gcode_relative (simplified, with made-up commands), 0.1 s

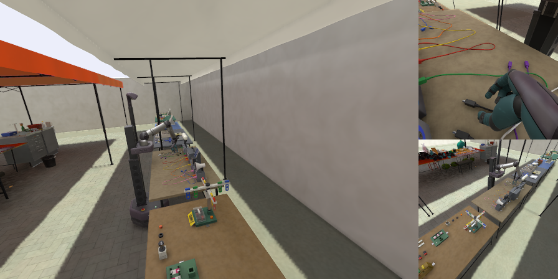R 454 168 47, 33 -45 -83, -81 -59 0, 15, tips 15 25 125, 15 68 125, 6 43 74, -10 40 66, -22 39 60. Base. Camera 226 -2296 882, 28 92 -27, 95 -30 -5

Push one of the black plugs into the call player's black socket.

G91 G1 X1.9 Y-4.9 Z-2.9 A0.0 B0.0 C-0.3 S14.9
